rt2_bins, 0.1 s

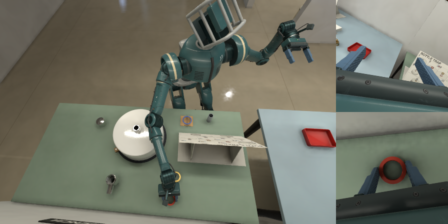R 672 -460 756, 46 -13 -88, -28 -96 0, 58. L 324 402 1159, 95 -19 -24, -16 -97 16, 110. Base. Camera 664 -437 1736, -46 14 -87, 35 94 -3

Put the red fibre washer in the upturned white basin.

0 128 128 128 128 128 128 143 128 128 128 128 128 128 0 128 128 128
